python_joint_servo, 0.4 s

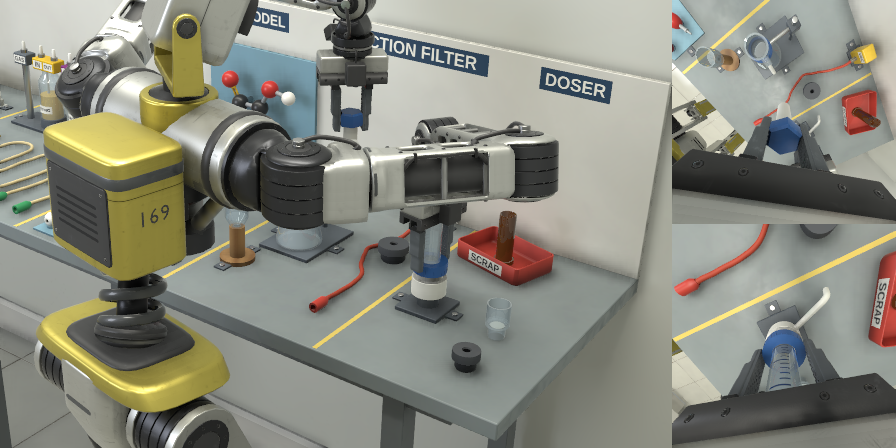R joints 91 33 -104 99 -92 77 157, 441 -118 92, 0 0 -100, 100 -1 0, 55. L joints 122 23 -111 93 -61 82 -63, 440 71 273, 0 0 -100, 81 -59 1, 36. Torso joints 395. Base. Camera -757 -1086 884, 64 63 -43, 71 -70 3
right.servo_j([1.584, 0.574, -1.812, 1.733, -1.600, 1.337, 2.739])
right.gripper.move(0.055)
left.servo_j([2.128, 0.394, -1.937, 1.624, -1.065, 1.424, -1.098])
left.gripper.move(0.036)
torso.move(0.395)
base.move(0.000, 0.000, 0.000)

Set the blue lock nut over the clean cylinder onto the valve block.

right.servo_j([1.577, 0.576, -1.808, 1.733, -1.607, 1.338, 2.930])
right.gripper.move(0.043)
left.servo_j([2.127, 0.392, -1.936, 1.622, -1.065, 1.425, -1.099])
left.gripper.move(0.000)
